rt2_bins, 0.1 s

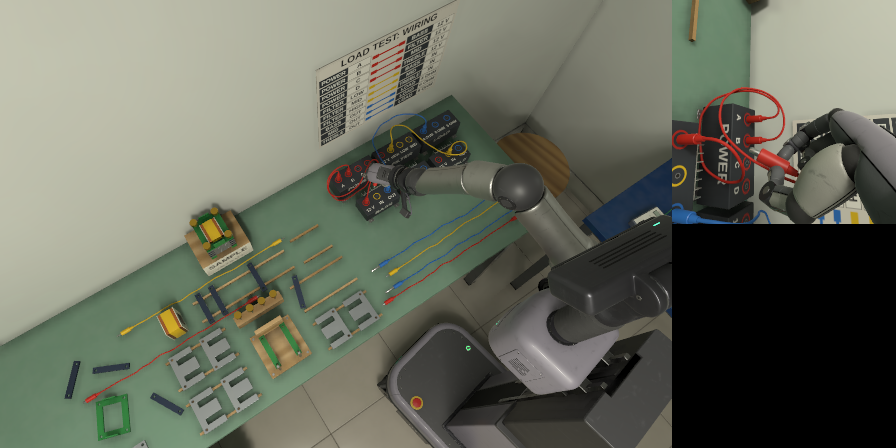R 613 -90 160, 31 -32 -90, 85 51 11, 2, tips 15 28 90, 15 47 92, 6 38 53, -9 36 47. Base. Camera 224 442 1329, 28 -28 -92, -68 -73 1

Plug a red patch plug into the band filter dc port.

0 136 117 129 116 123 131 255 128 129 128 128 127 128 128 128 128 128 128 128 128 128 128
